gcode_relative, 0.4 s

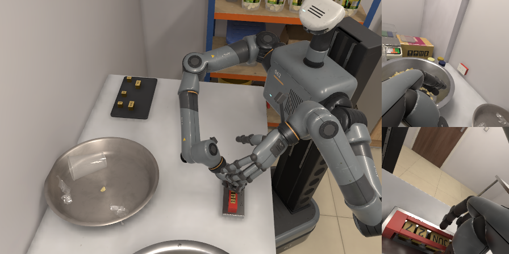R 382 122 60, -5 2 -100, -73 69 5, 22, tips 16 20 123, 26 73 125, 6 44 72, -13 40 64. L 479 221 417, 53 -57 -62, -70 -71 6, 96, tips 17 13 122, 29 -106 123, 6 -107 125, -18 -107 121. Base. Camera 815 662 1109, -29 -62 -73, -91 41 1

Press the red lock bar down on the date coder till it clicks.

T1 G91 G1 X-1.3 Y0.3 Z27.9 A-0.6 B0.3 C0.1 S22.9
T1 M100 (middle) 0.0 -0.1 1.1
T1 M100 (ring) 0.0 -0.1 1.2
